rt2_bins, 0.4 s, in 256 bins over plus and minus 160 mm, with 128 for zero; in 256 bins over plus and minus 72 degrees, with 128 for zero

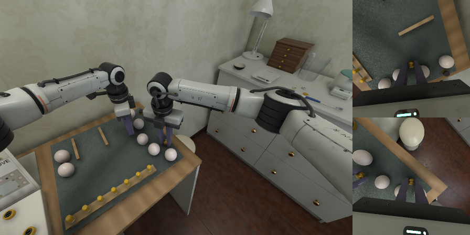R 513 -42 860, 0 0 -100, -51 -86 1, 21. L 597 98 868, 1 0 -100, 99 16 1, 21. Base. Head -11 44. Camera 151 -16 1343, 71 -14 -70, -19 -98 0

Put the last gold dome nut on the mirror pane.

0 127 135 168 128 128 132 255 120 137 166 128 128 139 254 128 128 128 128 128
